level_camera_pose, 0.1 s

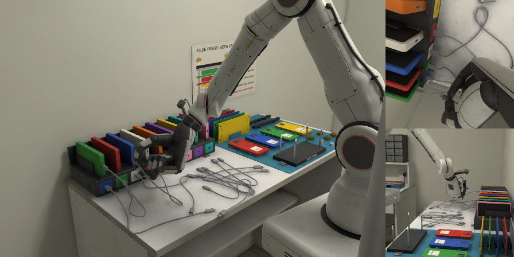R -180 451 965, -92 10 -39, 12 99 -2, 0, tips 23 53 154, 26 80 157, 9 64 89, -15 61 79, -32 59 72. Base. Camera 572, -1 34 94, 100 2 0
R455613491408510461512599498000t500500500i500500500m500500500r500500500l500500500 B500500500

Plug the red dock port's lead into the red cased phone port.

R455613491408508461510599497001t507528483i506473481r500500499l501500500
